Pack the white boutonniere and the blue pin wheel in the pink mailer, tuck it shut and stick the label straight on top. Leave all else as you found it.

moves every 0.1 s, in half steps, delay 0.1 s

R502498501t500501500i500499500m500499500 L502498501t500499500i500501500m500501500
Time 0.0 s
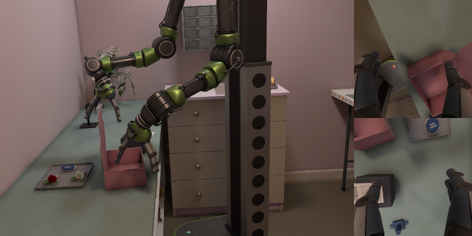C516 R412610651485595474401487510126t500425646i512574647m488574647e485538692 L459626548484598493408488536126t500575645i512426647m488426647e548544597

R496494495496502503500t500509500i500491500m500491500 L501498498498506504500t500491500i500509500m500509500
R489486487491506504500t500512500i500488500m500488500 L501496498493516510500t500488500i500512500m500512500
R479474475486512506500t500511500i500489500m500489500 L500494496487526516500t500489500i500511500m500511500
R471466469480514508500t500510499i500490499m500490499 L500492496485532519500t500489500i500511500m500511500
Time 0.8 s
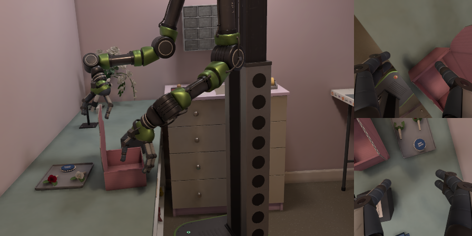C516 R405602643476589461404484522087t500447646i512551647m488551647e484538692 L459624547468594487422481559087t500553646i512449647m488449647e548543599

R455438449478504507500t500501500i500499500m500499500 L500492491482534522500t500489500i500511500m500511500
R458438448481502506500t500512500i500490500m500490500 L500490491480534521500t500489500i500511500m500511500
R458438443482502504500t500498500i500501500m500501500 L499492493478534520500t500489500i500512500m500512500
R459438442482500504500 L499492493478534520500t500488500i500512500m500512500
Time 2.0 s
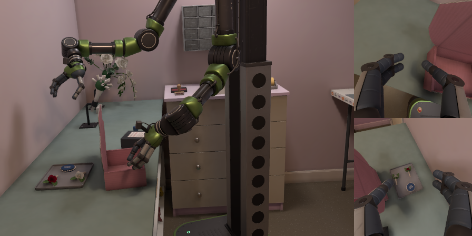C516 R383572615470571436406487530080t500451646i512548647m488548647e466528684 L457620542429569486474493596037t500528645i512473646m488473646e545544597

R486476479 L501494494484518514500
hold
hold
hold
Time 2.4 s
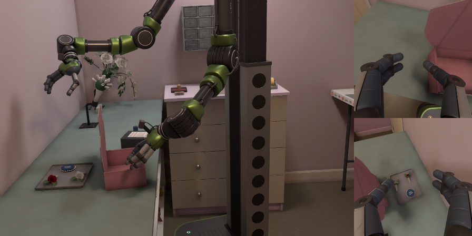C516 R380569611470568434406488531080t500451646i512548647m488548647e462525682 L456619541422562488484500599039t500529645i512473647m488473647e544544595

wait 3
L501498503
R503498504
hold
L504498502
hold
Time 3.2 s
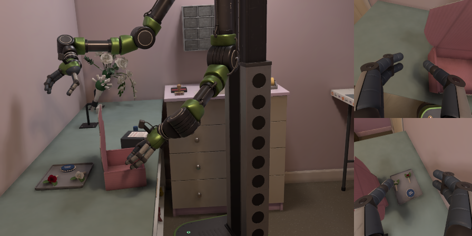C516 R380569611470568434406488531080t500451646i512548647m488548647e462525682 L456619541422562488484500599039t500529645i512473647m488473647e544544595

hold
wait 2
R504500502
R504504502
R504508502e498508499 Le501510503
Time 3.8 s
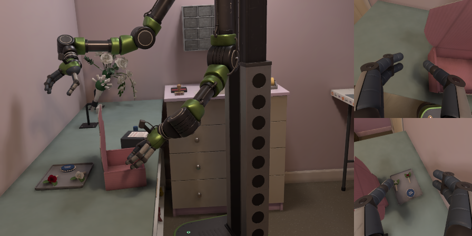C516 R380569611470568434406488531080t500451646i512548647m488548647e462525682 L457619541422562488484500599039t500529645i512473647m488473647e544544595

R502512501e496514498 L502496501e504516505
R502516501e496520498 Le505522507
R502520501e496522498 Le505526507
R502526501e498526499 Le505528507
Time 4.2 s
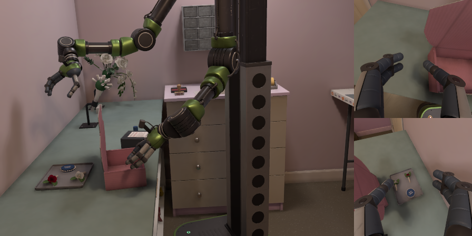C516 R380572611470568434406488531080t500451646i512548647m488548647e462528682 L457619541422562488484500599039t500529645i512473647m488473647e545547597

R502530501e498530499 Le506532510
R502534501e498534499 Le508536511
R501536503e498538499 Le508540511
R501540503e497542501 Le508544511
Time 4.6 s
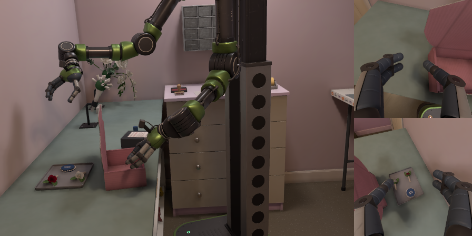C516 R380576611470568434406488531080t500451646i512548647m488548647e462532682 L457619541422562487484500599039t500529645i512473647m488473647e546551598

R503544504e498546499 Le508546511
R504548502e498548499 Le508548511
R504550502e498550499 Le508550511
R502552501e498550499 Le506552510
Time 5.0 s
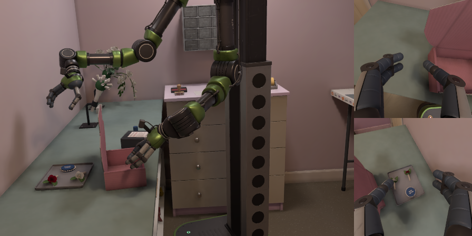C516 R380585611470568434406488531080t500451646i512548647m488548647e462542682 L457619541422562488484500599039t500529645i512473647m488473647e547560601

R502554501e498552499 Le507552508
R502556501e496552498 Le505554507
R502556501e498552499 Le503554506
R502558501e498552499 Le504554505
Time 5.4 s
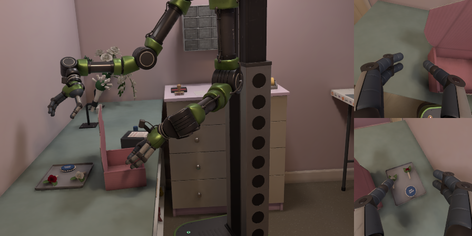C516 R380595611470568434406488531080t500451646i512548647m488548647e462551682 L457619541422562487484500599039t500529645i512473647m488473647e549569603

R502558501e498552499 Le503554504
R502560501e498552499 Le503554504
R502556501e498552499 Le502554501
R502554501e498552499 Le500554500
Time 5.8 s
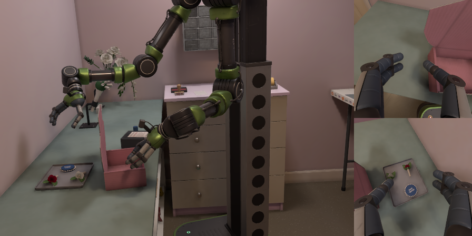C516 R380604611470568433406488531080t500451646i512548647m488548647e462558682 L457619541422562488484500599039t500529645i512473647m488473647e549575603

R502552501e498552499 Le500554500
R502552501e498552499 Le499554497
R502552501e498552499 Le499554497
R501552503e498552499 Le497554496
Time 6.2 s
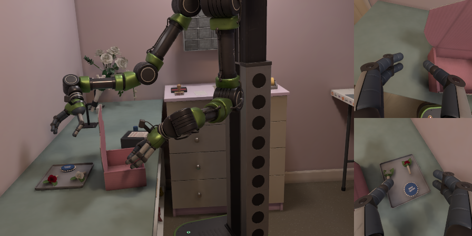C516 R380614611470568434406488531080t500451646i512548647m488548647e462569682 L457619541422562487484500599039t500529645i512473647m488473647e549587604

R501550503e498552499 Le497554494
R501548503e498552499 Le497554494
R502546501e498552499 Le495554493
R502542501e500552500 Le496554491
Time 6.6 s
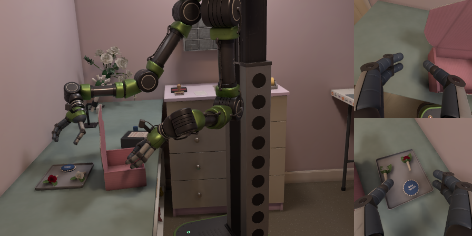C516 R380621611470568434406488531080t500451646i512548647m488548647e462575682 L457619541422562487484500599039t500529645i512473647m488473647e549593603

R502538501e500552500 Le494552490
R502536501e500544500 L501500503e494546490
R502532501e498536499 Le496538491
R504528502e498528499 Le495530493
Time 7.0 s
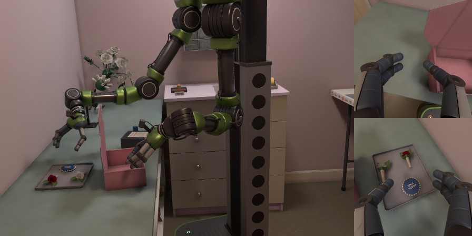C516 R380629611470568434406488531080t500451646i512548647m488548647e462586682 L457619541422562487484500599039t500529645i512473647m488473647e548604602

R504524502e498524499 L502500501e495526493
R502520501e498520499 Le497522494
R502516501e498516499
R502510501
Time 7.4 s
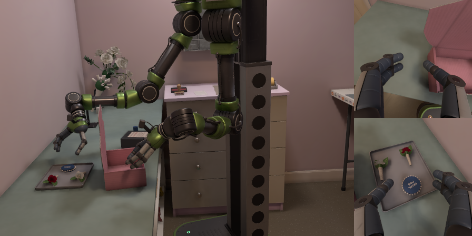C516 R380632611470568434406488531080t500451646i512548647m488548647e462589682 L457619541422562488484500599039t500529645i512473647m488473647e548607601

R502506501
hold
hold
hold
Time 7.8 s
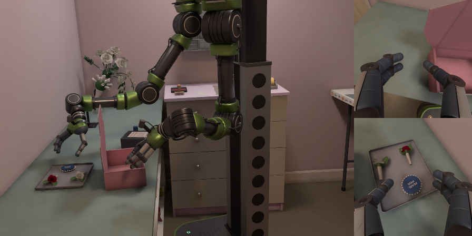C516 R380633611470568434406488531080t500451646i512548647m488548647e462590682 L457619541422562488484500599039t500529645i512473647m488473647e548608601

R501520498500498500500
R499542493500496500500t500503500i500497500m500497500
R497566489500494500500t500502500i500498500m500498500
R496574486500494500500i500498500m500498500
R497568489499494502500t500502500i500498500m500498500
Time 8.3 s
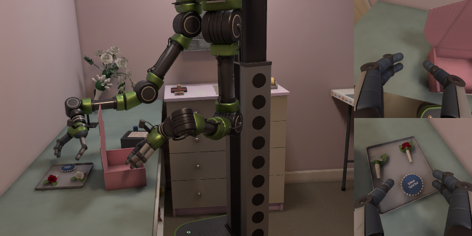C516 R379641610472568433405488529076t500453646i512546647m488546647e459587680 L457619541422562488484500599039t500529645i512473647m488473647e548608601

R498554490t500506500i500495500m500495500
R500532496500496500500t500501500i500499500m500499500
R501514498500498500500
Rt500498500
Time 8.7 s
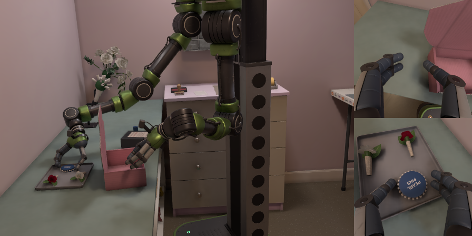C516 R379648608473568431404488526071t500456646i512543647m488543647e455584679 L457619541422562488484500599039t500529645i512473647m488473647e548608601

Rt500497500
hold
Rt500496500
Rt500501500i500499500m500499500
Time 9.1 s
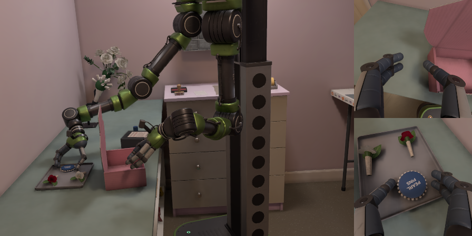C516 R379648608474567431404489526072t500455645i512544647m488544647e454583679 L457619541422562488484500599039t500529645i512473647m488473647e548608601

R504504500t500506500i500496500m500496500
R504502500t500509500i500494500m500494500
R504500502t500510499i500493499m500493499
Rt500510499i500493499m500493499
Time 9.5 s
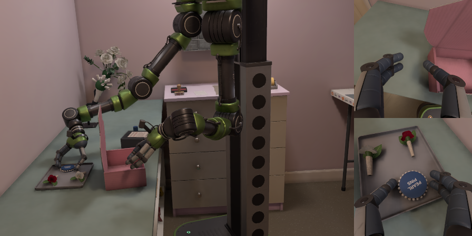C516 R379648608474568431404489526064t500460645i512540647m488540647e454583679 L457619541422562488484500599039t500529645i512473647m488473647e548608601

Rt500510499i500492499m500492499
Rm500491499
Rt500508499i500495500m500490499
R502500501t500508499i500496500m500489499
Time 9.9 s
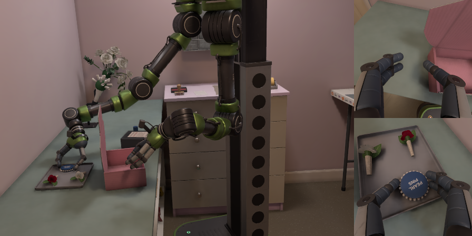C516 R379648608473568432404489526054t500465645i512532646m488539646e455584679 L457619541422562488484500599039t500529645i512473647m488473647e548608601

Rt500509499
Ri500498500m500488499
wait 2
R502490501
R501478503
R503458506499502502500
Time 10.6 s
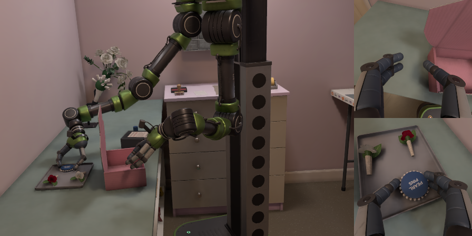C516 R379648608473568432404488526052t500465645i512529646m488540647e455584679 L457619541422562488484500599039t500529645i512473647m488473647e548608601

R509442514498502504500
R526440541497504505500t500508499i500497500m500491499
R544446571496506507500t500496502i500502501m500501501
R555462584497508505500t500494502
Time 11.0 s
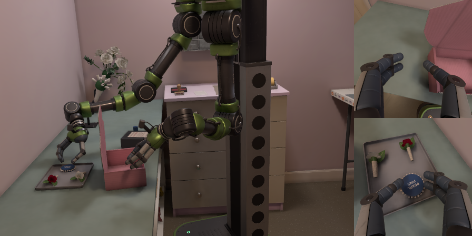C516 R381639611471567432405487527037t500474644i512528646m488528645e464591683 L457619541422562488484500599039t500529645i512473647m488473647e548608601

R543478564t500494501
hold
R509496509497500501500
R502500501
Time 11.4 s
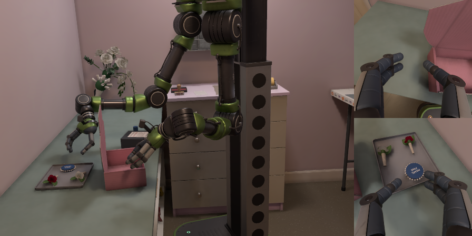C516 R387636621468566432406485531046t500468645i512531647m488530647e472597688 L457619542422562487484500599039t500529645i512473647m488473647e548608601

hold
hold
R496498491503500499500t500496500i500504500m500505500
R490500481505500496500t500487500i500513500m500513500
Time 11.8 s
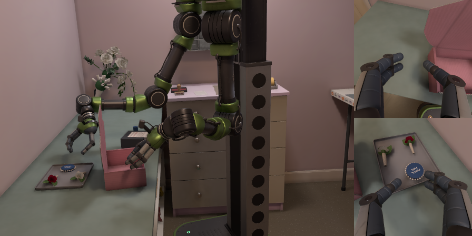C516 R387636621468565431406485531046t500468645i512531647m488530647e472597688 L457619541422562488484500599039t500529645i512473647m488473647e548608601

R483502473508502493500t500486500i500514500m500514500
R482506470508502493500
R480508469508502493500
R482512470506502494500
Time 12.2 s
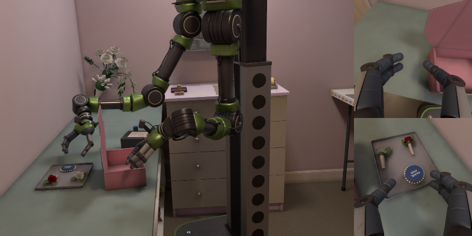C516 R384637616469569434406487531073t500454645i512544647m488544647e466593684 L457619541422562488484500599039t500529645i512473647m488473647e548608601

R484514471505500496500
R486516472504500497500
R488520476
R491524479
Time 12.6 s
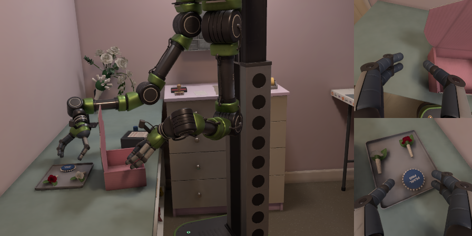C516 R381639612471571436405489531074t500454645i512545647m488545647e462590682 L457619541422562488484500599039t500529645i512473647m488473647e548608601

R495526484
R496528486
R498526492
R498526495
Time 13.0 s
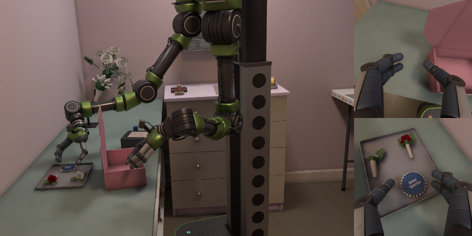C516 R380644608471572437405489531074t500454645i512545647m488545647e459587679 L457619541422562488484500599039t500529645i512473647m488473647e548608601

R501522498
R502520501
R502512501
hold
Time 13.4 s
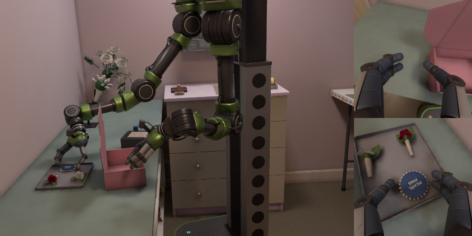C516 R380648608471572437405489531074t500454645i512545647m488545647e458586679 L457619541422562488484500599039t500529645i512473647m488473647e548608601

hold
hold
Rt500505500i500496500m500496500
R501502503502500501500t500510500i500491500m500491500
Rt500513500i500488500m500488500
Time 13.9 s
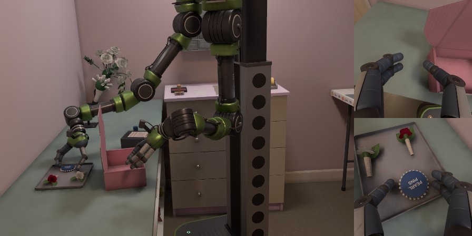C516 R380648608472572436405489530074t500454645i512545647m488544647e457586678 L457619541422562488484500599039t500529645i512473647m488473647e548608601

Rt500512500i500488500m500488500
Rt500503500i500498500m500498500
Rt500507499i500497499m500494499
Rt500512498i500495498m500489498
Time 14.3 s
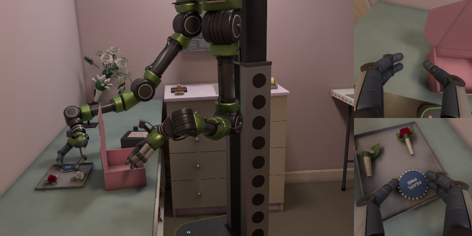C516 R380648608472572437405489530057t500462645i512533647m488538647e457586678 L457619541422562488484500599039t500529645i512473647m488473647e548608601

Rt500513498i500493499m500488498
R502500501t500515498i500492499m500485498
Ri500494499m500483497
Rt500514497i500495499m500482497
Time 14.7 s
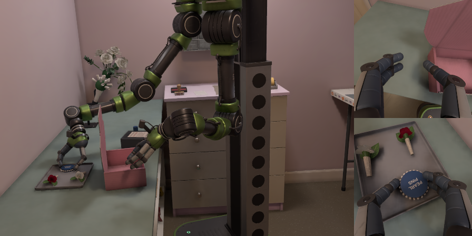C516 R380648608471572437405489530050t500465645i512526645m488539647e457586678 L457619541422562488484500599039t500529645i512473647m488473647e548608601

hold
Ri500499500
hold
R501500503499498502500t500510499i500502501m500485498
R501502503501496503500t500508499i500503501m500486498
Rt500506500i500504501m500487499
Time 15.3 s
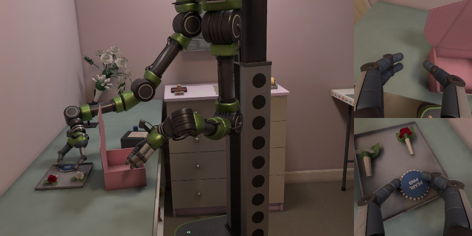C516 R380648608471572437405488530049t500466645i512524645m488539647e457586678 L457619541422562488484500599039t500529645i512473647m488473647e548608601

Rm500488499
Rt500506499i500503500m500489499
Rt500505499
Ri500502500
Rm500490499
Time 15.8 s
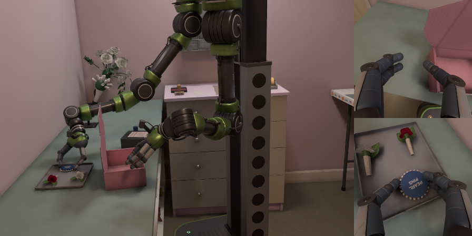C516 R379648608472572436405488529052t500465645i512528646m488539647e457585678 L457619541422562488484500599039t500529645i512473647m488473647e548608601

Rt500504500
R504496502i500501500
R504490502
R502482501
R502474501m500489498
R502468501t500505499m500491499
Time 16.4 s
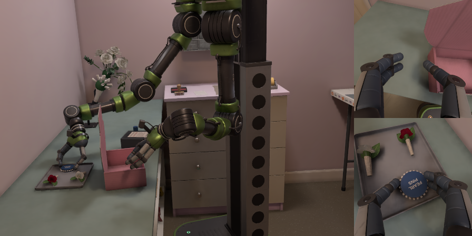C516 R379647608472572437405487529048t500467645i512529646m488534646e458586679 L457619541422562488484500599039t500529645i512473647m488473647e548608601

R502466501t500505499i500498500
R502474501t500505499i500497500m500497500
Rt500499501i500501501m500502501
R502494501
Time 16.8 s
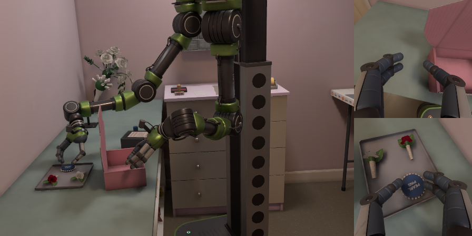C516 R379642608471572437405487529038t500472644i512527646m488527646e459587679 L457619541422562488484500599039t500529645i512473647m488473647e548608601

hold
R502498501t500498500i500502500m500502500
R501496503495498502500t500490500i500510500m500510500
R503490504486494506500t500484500i500516500m500516500
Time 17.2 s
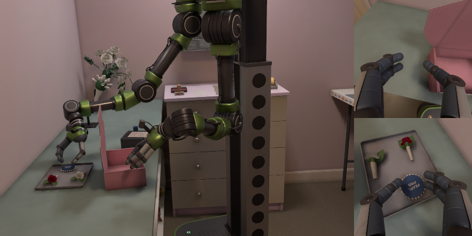C516 R379642608472572436405487528047t500467645i512531647m488531646e459587679 L457619541422562488484500599039t500529645i512473647m488473647e548608601

R502486505477490508500
R503482506472486510500
R502480505468484508500
R502480505468484508500
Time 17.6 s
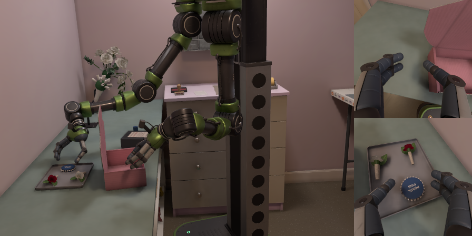C516 R380639608473560425404487524074t500454645i512545647m488545646e458587681 L457619541422562488484500599039t500529645i512473647m488473647e548608601

R500480504469486506500
R502484505474488506500
R503488504480492503500
R503492504
